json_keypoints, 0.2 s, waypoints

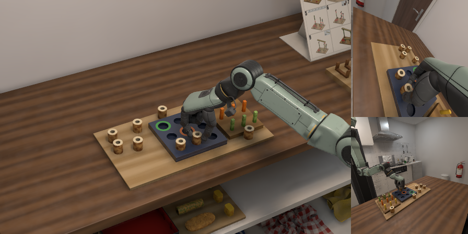R 529 241 61, 0 0 -100, 78 63 0, 12, tips 19 32 149, 21 75 150, 8 53 80, -13 50 72. Camera -551 975 1174, 66 -41 -63, -50 -87 3
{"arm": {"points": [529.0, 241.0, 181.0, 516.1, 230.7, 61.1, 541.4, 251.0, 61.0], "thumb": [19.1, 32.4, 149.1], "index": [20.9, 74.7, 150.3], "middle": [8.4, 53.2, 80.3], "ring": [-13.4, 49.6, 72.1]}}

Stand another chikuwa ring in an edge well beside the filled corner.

{"arm": {"points": [528.9, 241.1, 178.6, 521.1, 234.7, 58.6, 536.7, 247.3, 58.6], "thumb": [19.5, 39.1, 147.9], "index": [21.8, 67.9, 148.5], "middle": [8.2, 53.1, 80.9], "ring": [-13.4, 49.1, 72.4]}}
